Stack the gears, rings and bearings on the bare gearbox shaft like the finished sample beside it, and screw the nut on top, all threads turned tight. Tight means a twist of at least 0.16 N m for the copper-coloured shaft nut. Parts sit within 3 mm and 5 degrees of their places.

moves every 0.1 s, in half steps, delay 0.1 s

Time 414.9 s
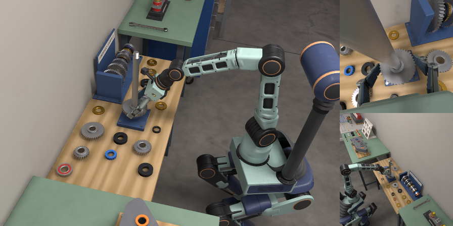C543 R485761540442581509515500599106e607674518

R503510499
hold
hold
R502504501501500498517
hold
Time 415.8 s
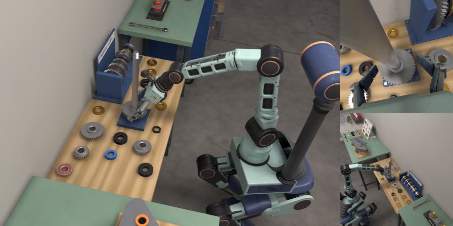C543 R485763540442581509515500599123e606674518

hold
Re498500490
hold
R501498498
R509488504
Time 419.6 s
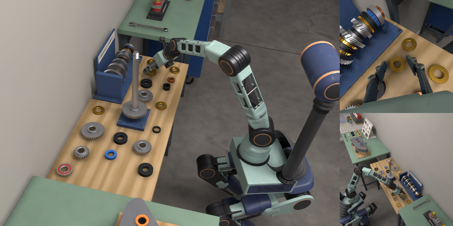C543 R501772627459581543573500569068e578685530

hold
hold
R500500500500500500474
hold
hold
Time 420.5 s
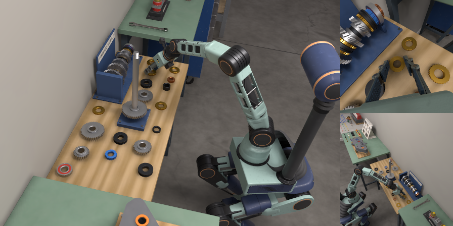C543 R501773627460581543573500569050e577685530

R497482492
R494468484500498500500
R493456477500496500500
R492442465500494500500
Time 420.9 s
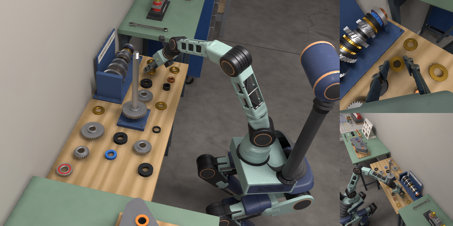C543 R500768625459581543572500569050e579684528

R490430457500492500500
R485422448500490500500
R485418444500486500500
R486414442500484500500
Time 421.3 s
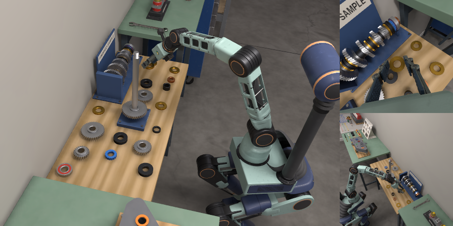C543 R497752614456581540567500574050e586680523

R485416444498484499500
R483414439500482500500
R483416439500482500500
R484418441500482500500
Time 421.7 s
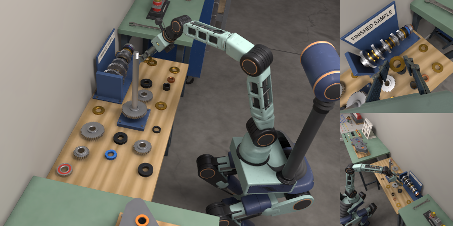C543 R494733601452581534557499582050e595677521

R482418440500480500500
R483416439499478502500
R485418439499480502500
R485416435500480500500e495502493
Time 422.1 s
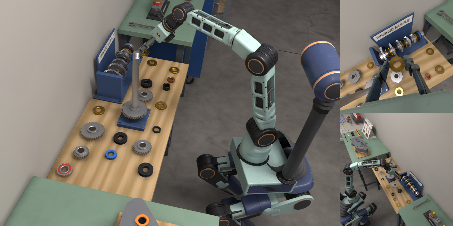C543 R490713586446581526542500591050e600675520

R485422435500482500500
R484420432500482500500
R487422434500482500500
R485428429497482501500
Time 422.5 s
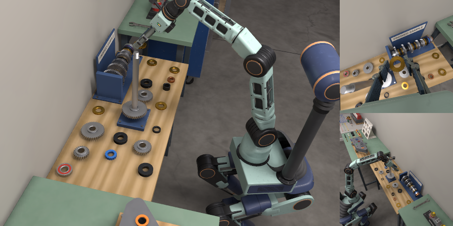C543 R488697573444581519531499595050e597676519

R487428425499484502500
R491442422500486500500
R496456416500488500500
R501474420500490500500
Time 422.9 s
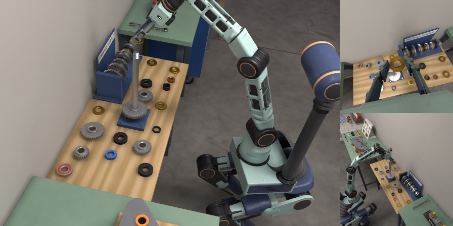C543 R486683556443581512520499598050e592678519

R504486431499492502500
R505498444
R504504460498498499500
R502506477
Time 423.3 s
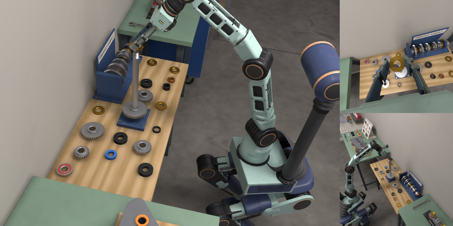C543 R486681542441580510516500599050e595677516

R502502492
hold
hold
hold
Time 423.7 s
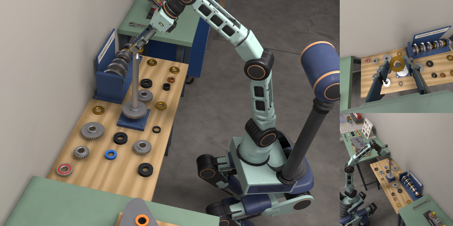C543 R486681540442581509515500599050e596676515

R500500500
R500502500
R500510500
R503518499
R503522499
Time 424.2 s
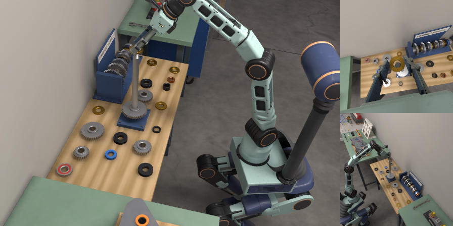C543 R486683540442581509515500599050e597676515

R501524498
R500524500
R500524500
R502522501
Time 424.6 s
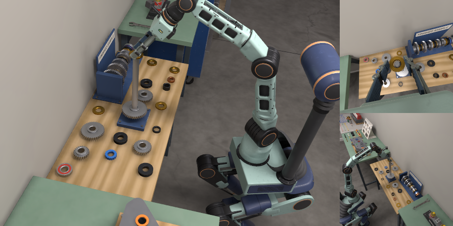C543 R487688540442581509515500599050e602675515

R500524500
R500532500
R500542500
R500554500
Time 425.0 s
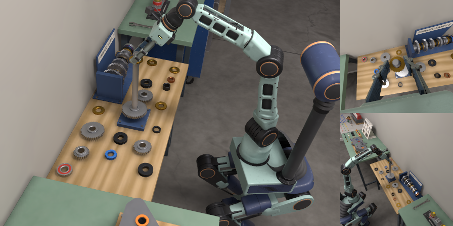C543 R487695540442581509515500599050e606674517

R500566500
R500580500
R502588501
R502598501
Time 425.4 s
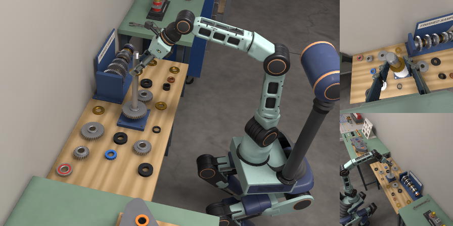C543 R486711540442581509515500599050e611673519

R502598501
R502594501
R502596501
R501592498
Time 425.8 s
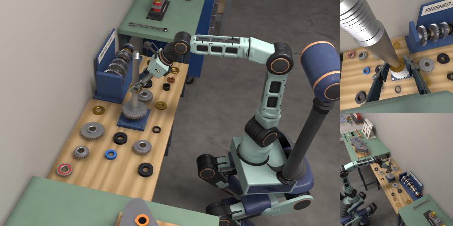C543 R486735540441581509515500599050e614673521

R501582498
R500568500
R502558501
R502542501
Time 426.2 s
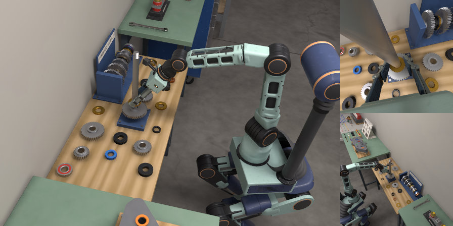C543 R486751540442581509515500599050e611673519

R500528500
R500512500
hold
hold
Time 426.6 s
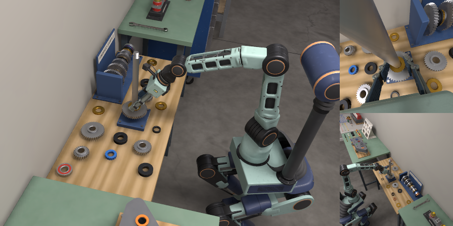C543 R486754540441580510515500599050e610673519

R503506499498500499516
hold
hold
hold
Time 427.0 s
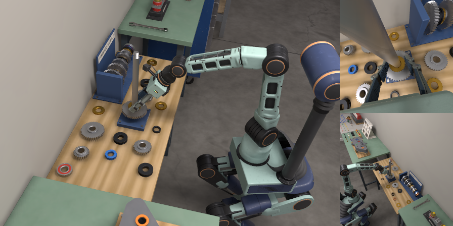C543 R486755540442581509515500599062e610673519

hold
hold
R503492499500500500509
R511480496
R524470487
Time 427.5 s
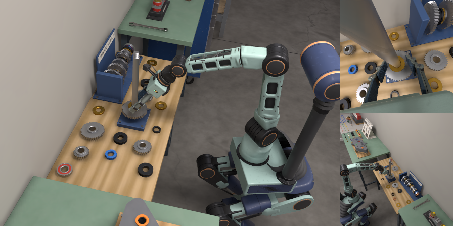C543 R487755540442581509515500599066e611673519

R534470474
R541478460502498501500e553498537
R548486441500494500500
R530494428500490500500
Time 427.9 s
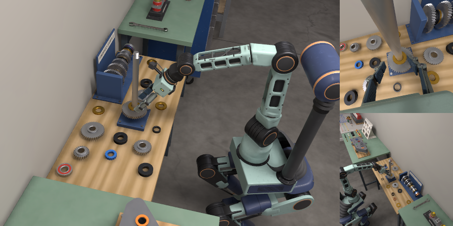C543 R494748534441580509515500599075e621673524

R495504422500488500500
R459514423499484497500
R433518437499482497500
R422522454500482500500
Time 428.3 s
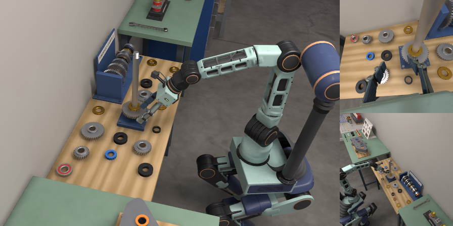C543 R494749518441580504506500600075e620672524

R426526464499484502500
R440532473499488502500
R458538482499492502500
R474538490
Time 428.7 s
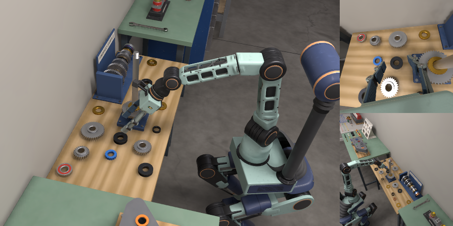C543 R477756509441581496493500600075e602675510

R488530497
R496520498
R500508500500500500500
hold
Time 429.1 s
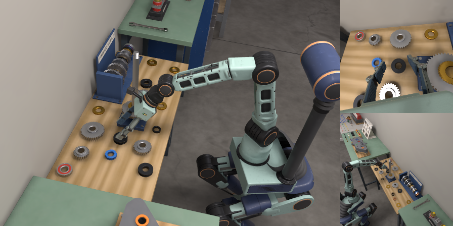C543 R475762508441581496493500600075e599676509

R500500500
hold
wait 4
R497520501
R497538501
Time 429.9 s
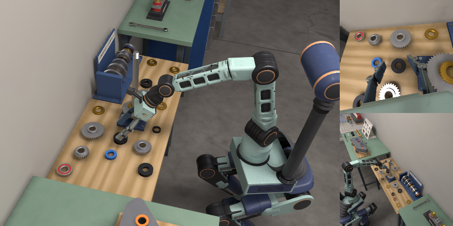C543 R475762508441581496493500600075e599676509

R500544500
R501534498
R502528501
R502520501
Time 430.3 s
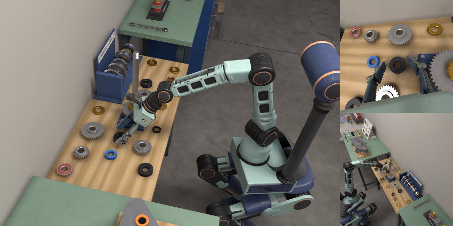C543 R474770508441581496493500600075e596677508

R501508498
hold
hold
R499500502500500500474
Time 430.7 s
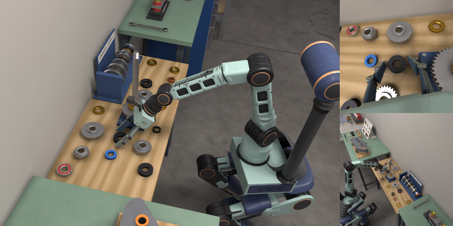C543 R474773508441581496493500600075e595677507

hold
R500500500
hold
hold
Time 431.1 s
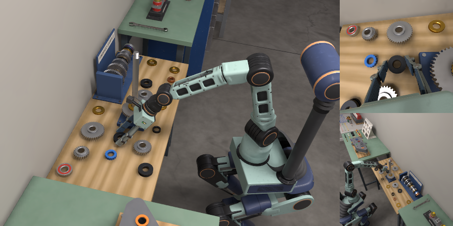C543 R474773508441581496493500600058e595677507

hold
R500492500
R500480500
R499462502
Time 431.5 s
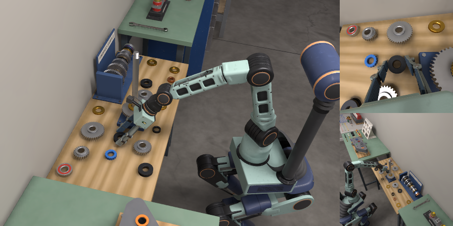C543 R474772508441581496493500600058e595677507

R499446502
R498428504500502500500
R497410507500506500500
R497402507500506500500
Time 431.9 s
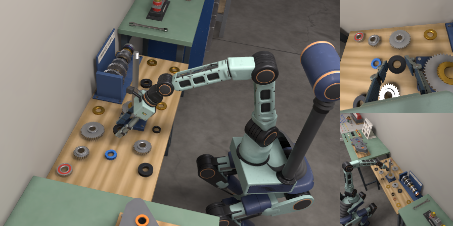C543 R474759508441581496494500600058e599676509

R495394511499506502500
R497394512499506502500
R497394512500508500500
R495394511500508500500
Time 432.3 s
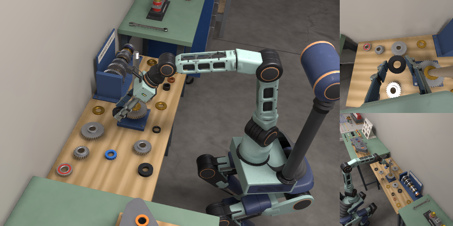C543 R474733511441581499500500600058e603675511

R494394513502508501500
R495394515501508503500
R497394516499508502500e477508484
R499398520500508500500
